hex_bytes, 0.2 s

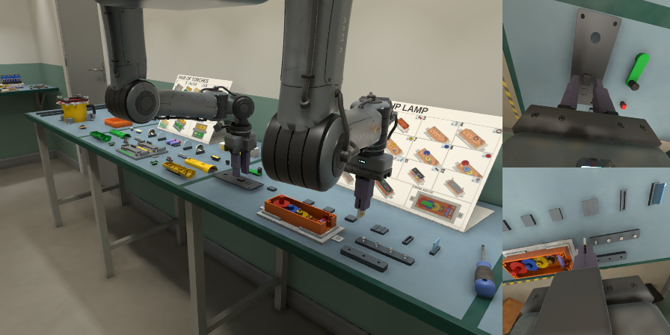R 258 357 757, 0 100 0, 71 0 -71, 3. L -32 401 1084, 0 100 0, 70 0 71, 28. Base. Camera 1245, 0 34 94, 100 0 0

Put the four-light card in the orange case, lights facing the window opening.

6D26527F3800800800FFF800800800800800800B3A800800800
